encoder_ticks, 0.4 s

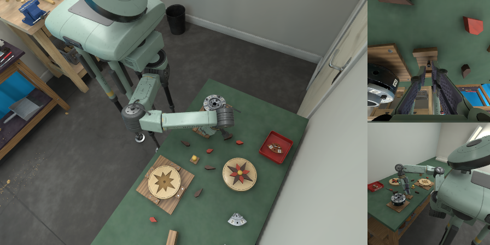R joints 71 108 -87 105 -54 108 43, 582 -125 43, -43 5 -90, -11 -99 0, 13. Torso joints 571. Base. Camera 838 -528 996, -34 35 -87, 84 54 -11
2856,3278,1061,3241,1429,3273,2532,13,571,0,0,2048

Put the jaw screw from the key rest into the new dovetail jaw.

2856,3274,1056,3244,1424,3268,2532,13,571,0,0,2048
